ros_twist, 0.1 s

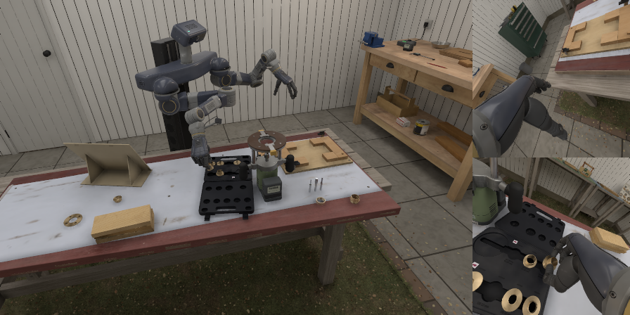R 433 -338 62, 20 8 -98, 57 -82 5, 7, tips 18 31 107, 18 62 108, 6 45 63, -10 43 56, -22 42 51. L 438 344 164, 0 0 -100, -100 0 0, 96, tips 15 12 123, 21 -106 124, 4 -106 125, -13 -107 122, -28 -104 102. Base. Camera 1156 -1069 774, -51 66 -55, 81 58 -6

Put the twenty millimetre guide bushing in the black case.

right_twist: {linear: {x: 0.000, y: 0.002, z: -0.087}, angular: {x: -0.17, y: 0.23, z: 0.00}}
right_gripper: {position: 0.000}
right_thumb: {thumb_x: 0.000, thumb_y: 0.000, thumb_z: 0.000}
right_index: {index_x: 0.000, index_y: 0.000, index_z: 0.000}
right_middle: {middle_x: 0.000, middle_y: 0.000, middle_z: 0.000}
right_ring: {ring_x: 0.000, ring_y: 0.000, ring_z: 0.000}
right_little: {little_x: 0.000, little_y: 0.000, little_z: 0.000}
left_twist: {linear: {x: 0.000, y: 0.000, z: 0.000}, angular: {x: 0.00, y: 0.00, z: 0.00}}
left_gripper: {position: 0.096}
left_thumb: {thumb_x: 0.000, thumb_y: 0.000, thumb_z: 0.000}
left_index: {index_x: 0.000, index_y: 0.000, index_z: 0.000}
left_middle: {middle_x: 0.000, middle_y: 0.000, middle_z: 0.000}
left_ring: {ring_x: 0.000, ring_y: 0.000, ring_z: 0.000}
left_little: {little_x: 0.000, little_y: 0.000, little_z: 0.000}
cmd_vel: {linear: {x: 0.000, y: 0.000}, angular: {z: 0.00}}
